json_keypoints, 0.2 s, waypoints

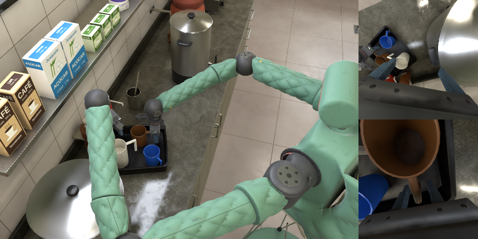R 765 255 944, -1 0 -100, 77 -64 0, 44. L 665 558 1264, 0 0 -100, 0 100 0, 110. Camera -119 886 2257, 50 -45 -74, -67 -74 0
{"right": {"points": [765.3, 254.9, 1064.4, 739.9, 275.4, 944.5, 789.3, 234.0, 944.3]}, "left": {"points": [664.9, 557.6, 1383.5, 664.6, 622.5, 1263.5, 664.6, 492.5, 1263.5]}}

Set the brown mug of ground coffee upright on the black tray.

{"right": {"points": [762.1, 253.3, 1121.5, 737.4, 274.4, 1001.5, 786.7, 232.9, 1001.4]}, "left": {"points": [665.0, 557.3, 1383.1, 664.8, 622.4, 1263.1, 664.8, 492.4, 1263.1]}}
